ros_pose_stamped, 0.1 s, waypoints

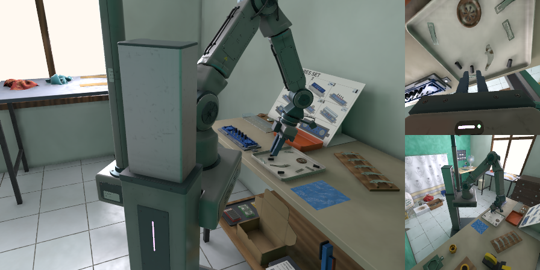R 345 -221 45, -10 28 -95, -93 -36 -1, 17. Base. Camera -671 -270 533, 87 29 -40, 33 -95 2
pose: {position: {x: 0.3445, y: -0.2206, z: 0.0450}, orientation: {x: -0.817, y: 0.557, z: 0.122, w: 0.088}}
gripper: {position: 0.0169}
base: {forward: 0.0000, left: 0.0000, turn_left: 0.000}

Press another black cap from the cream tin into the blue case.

pose: {position: {x: 0.3445, y: -0.2216, z: 0.0447}, orientation: {x: -0.816, y: 0.558, z: 0.120, w: 0.087}}
base: {forward: 0.0000, left: -0.0001, turn_left: 0.001}
